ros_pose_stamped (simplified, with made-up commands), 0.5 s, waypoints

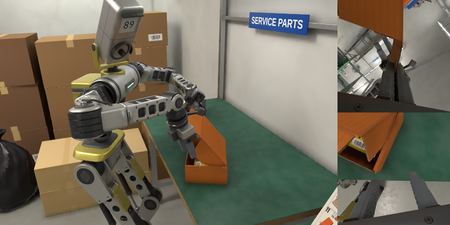R 392 -224 972, 22 19 -96, 65 -76 0, 49. L 387 39 1021, 21 -97 -12, 60 3 80, 2. Base. Camera 521 -1092 1469, -20 91 -37, 98 21 -4
right_pose: {position: {x: 0.3919, y: -0.2243, z: 0.9717}, orientation: {x: -0.928, y: -0.342, z: -0.138, w: 0.053}}
right_gripper: {position: 0.0487}
left_pose: {position: {x: 0.3869, y: 0.0394, z: 1.0209}, orientation: {x: 0.683, y: 0.309, z: -0.139, w: 0.647}}
left_gripper: {position: 0.0022}
base: {forward: 0.0000, left: 0.0000, turn_left: 0.000}

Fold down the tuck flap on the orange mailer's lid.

right_pose: {position: {x: 0.3973, y: -0.2086, z: 1.0107}, orientation: {x: -0.750, y: -0.649, z: -0.128, w: 0.007}}
right_gripper: {position: 0.0655}
left_pose: {position: {x: 0.3715, y: 0.0389, z: 0.9920}, orientation: {x: 0.701, y: 0.085, z: 0.095, w: 0.702}}
left_gripper: {position: 0.0000}
